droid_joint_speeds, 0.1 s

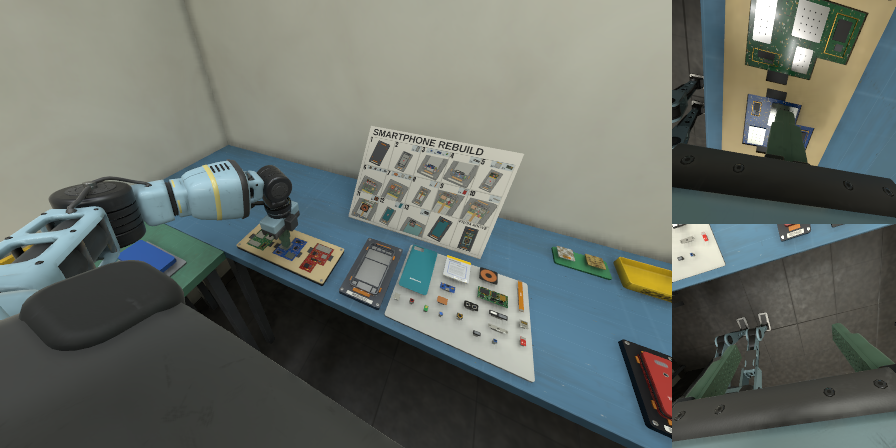R joints 21 117 14 124 120 -86 36, 332 -386 1141, 0 0 -100, 0 -100 0, 110. L joints 87 57 -81 84 79 -78 118, 516 407 845, 1 0 -100, 100 3 1, 0. Torso joints 459. Base. Head 29 43. Camera 151 38 1381, 64 35 -68, 48 -88 0

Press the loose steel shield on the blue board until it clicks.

[0.09, -0.05, -0.04, 0.03, -0.02, -0.04, 0.01, 0.00, 0.13, 0.09, 0.08, 0.17, 0.04, -0.20, 0.05, 1.00, -0.001, 0.000, 0.000, 0.00, 0.00, 0.00]
